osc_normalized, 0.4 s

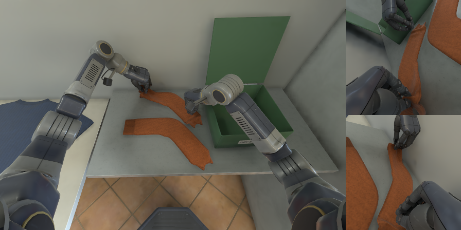R 517 -73 55, 2 1 -100, 85 53 2, 0, tips 14 39 125, 21 49 125, 4 50 125, -12 51 122, -27 53 110. L 645 136 57, 21 -5 -98, 3 100 -4, 0, tips 15 -40 125, 22 -53 126, 2 -49 126, -12 -47 122, -28 -49 110. Base. Head 0 52. Camera 110 0 544, 62 0 -79, 0 -100 0

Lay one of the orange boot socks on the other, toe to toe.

[0.006, 0.000, -0.009, 0.000, -0.012, 0.000, 1.00, -0.003, -0.020, -0.007, 0.008, 0.036, 0.004, 0.000, 0.026, 0.001, 0.000, 0.031, 0.000, -0.007, 0.025, 0.000, 0.000, 0.000, 0.000, 0.000, 0.000, 0.000, 1.00, 0.000, 0.000, 0.000, 0.000, 0.000, 0.000, 0.000, 0.000, 0.000, 0.000, 0.000, 0.000, 0.000, 0.000, 0.000, 0.000, 0.000, 0.000, 0.000, 0.000]
